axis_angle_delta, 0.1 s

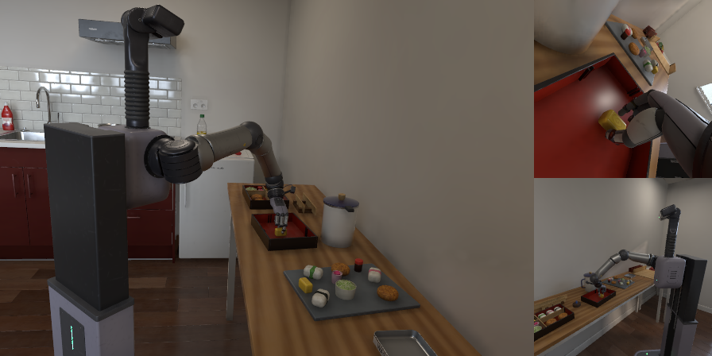R 525 -198 34, 0 0 -100, -61 -79 0, 18, tips 13 18 105, 13 60 105, 5 36 63, -8 34 56. Base. Camera -579 -908 557, 79 56 -25, 59 -80 7

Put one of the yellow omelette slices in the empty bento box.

position: 0.0 0.0 -0.1; rotation: 0.22 -0.91 0.36 0.1; thumb: 0.0 0.0 0.0; index: 0.0 0.0 0.0; middle: 0.0 0.0 0.0; ring: 0.0 0.0 -0.1
base: 0.0 0.0 0.0
